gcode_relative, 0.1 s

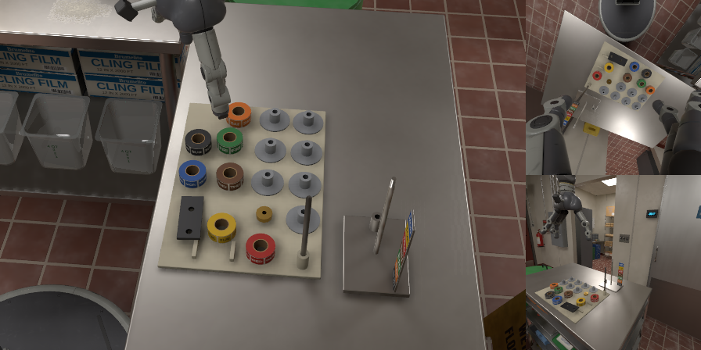R 476 -132 411, 5 -1 -100, 5 100 -1, 141, tips 0 -84 177, 30 124 158, 0 81 179, -30 124 158. Base. Camera 233 -884 1137, 26 57 -78, 91 -41 1

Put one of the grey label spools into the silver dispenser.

G91 G1 X11.7 Y0.6 Z-21.0 A-0.2 B-2.1 C-1.8 S126.2
M100 (thumb) 0.0 2.9 -0.4
M100 (middle) 0.0 -4.7 -0.4
